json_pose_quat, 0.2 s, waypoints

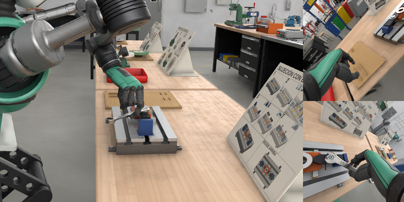R 389 -137 108, -3 -7 -100, 58 -82 4, 12, tips 16 33 124, 25 60 126, 6 61 126, -10 43 56, -22 42 51. L 476 398 194, 1 0 -100, -86 51 -1, 17, tips 15 -25 124, 15 -69 125, 6 -43 74, -10 -40 66, -21 -39 60. Base. Camera 32 -1099 437, 39 88 -27, 92 -39 4
{"right": {"position": [0.389, -0.137, 0.108], "rotation": [0.028, 0.952, 0.302, -0.027], "gripper": 0.012, "thumb": [0.016, 0.033, 0.124], "index": [0.025, 0.060, 0.126], "middle": [0.006, 0.061, 0.126], "ring": [-0.010, 0.043, 0.056], "little": [-0.022, 0.042, 0.051]}, "left": {"position": [0.476, 0.398, 0.194], "rotation": [0.003, -0.497, 0.868, -0.004], "gripper": 0.017, "thumb": [0.015, -0.025, 0.124], "index": [0.015, -0.069, 0.125], "middle": [0.006, -0.043, 0.074], "ring": [-0.010, -0.040, 0.066], "little": [-0.021, -0.039, 0.060]}, "base": [0.000, 0.000, 0.000]}

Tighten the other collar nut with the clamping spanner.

{"right": {"position": [0.386, -0.135, 0.109], "rotation": [0.028, 0.956, 0.291, -0.028], "gripper": 0.000, "thumb": [0.019, 0.055, 0.116], "index": [0.022, 0.047, 0.121], "middle": [0.006, 0.048, 0.120], "little": [-0.021, 0.042, 0.051]}, "left": {"position": [0.475, 0.398, 0.194], "rotation": [0.003, -0.496, 0.868, -0.005], "index": [0.014, -0.069, 0.125], "ring": [-0.010, -0.040, 0.065]}}
